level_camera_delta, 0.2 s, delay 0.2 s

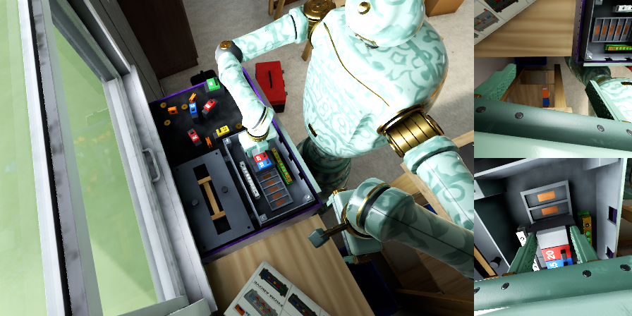R 9 820 387, 0 100 0, 92 0 39, 53. L 182 604 85, 2 100 0, -16 0 99, 110. Base. Camera 907, -7 91 40, 100 8 0

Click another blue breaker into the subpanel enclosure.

R497476510500493500500 L500500500 B500500500
